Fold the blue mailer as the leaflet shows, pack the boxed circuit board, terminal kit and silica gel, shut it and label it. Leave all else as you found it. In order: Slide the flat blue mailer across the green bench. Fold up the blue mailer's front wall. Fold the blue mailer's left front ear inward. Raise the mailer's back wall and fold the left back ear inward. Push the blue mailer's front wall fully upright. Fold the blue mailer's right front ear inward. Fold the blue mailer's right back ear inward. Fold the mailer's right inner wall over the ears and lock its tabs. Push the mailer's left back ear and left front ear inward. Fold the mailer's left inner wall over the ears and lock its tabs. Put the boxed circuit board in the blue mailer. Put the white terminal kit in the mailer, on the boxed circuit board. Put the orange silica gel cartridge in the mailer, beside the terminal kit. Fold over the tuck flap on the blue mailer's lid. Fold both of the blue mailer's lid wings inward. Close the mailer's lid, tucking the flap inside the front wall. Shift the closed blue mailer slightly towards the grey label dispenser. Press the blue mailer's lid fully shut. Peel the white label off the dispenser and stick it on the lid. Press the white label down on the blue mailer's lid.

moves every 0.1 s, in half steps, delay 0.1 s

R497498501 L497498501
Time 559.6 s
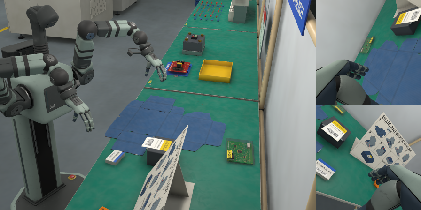C528 R431687550500600499581500441081t513490603i518589604m503590605r489590602e348630546 L498680654500600500419500559080t513510603i518411604m503411605r489410602e421621651

R497496501 L497496501
R499490502e503492499 L499490502e503492499
R499480502e503482499 L499482502e503482499
R499472502e503472499 L499472502e503472499
R497464501e503464499 L497464501e503464499
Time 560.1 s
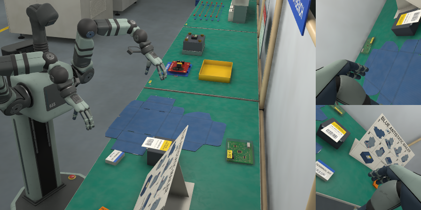C528 R431683550500600500581500441081t513490603i518589604m503590605r489590602e348626546 L498676654499600500419499559080t513510603i518411604m503411605r489410602e421617651

R497456501e502458501 L497456501e503458499
R497450501e501456503 L497450501e499456502
R499446502e500456504 L497444501e498456504
R499450502e501458503 L499450502e501458503
R497456501e503460499 L499458502e503460499
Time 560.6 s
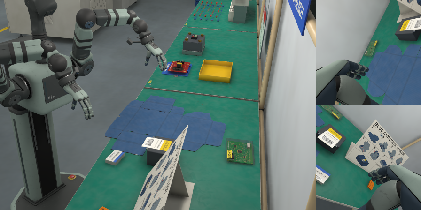C528 R431670550500600500581500441081t513490603i518589604m503590605r489590602e348614547 L498663655500600500419500559080t513510603i518411604m503411605r489410602e421606651

R497458501e503460499 L499460502e503460499
R499460502e503460499 L497460501e503460499
R499460502e503460499 L497458501e503460499
R497460501e503460499 L497460501e503460499
R497456501e502458501 L497458501e503458499
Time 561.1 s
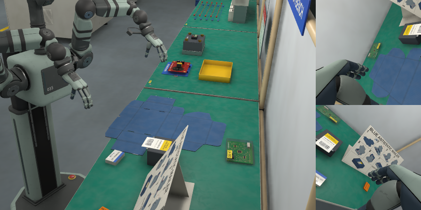C528 R431659550500600499581500441081t513490603i518589604m503590605r489590602e348603547 L498652654500600500419499559080t513510603i518411604m503411605r489410602e421595651

R497458501e503458499 L497458501e503458499
R499456502e503458499 L499456502e503458499
R499458502e503458499 L499458502e503458499
R497456501e503458499 L499456502e503458499
R497456501e502458501 L497454501e503458499
